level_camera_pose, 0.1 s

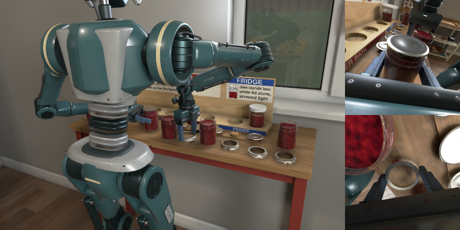R 40 502 1065, 0 100 0, 69 0 73, 72. L -117 469 1197, 92 17 -36, -37 1 -93, 67. Base. Camera 531, -2 36 93, 100 5 0
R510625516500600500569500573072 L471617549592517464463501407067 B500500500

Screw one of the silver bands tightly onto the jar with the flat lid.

R510614516500600500569500573061 L471617549592517464463501407057
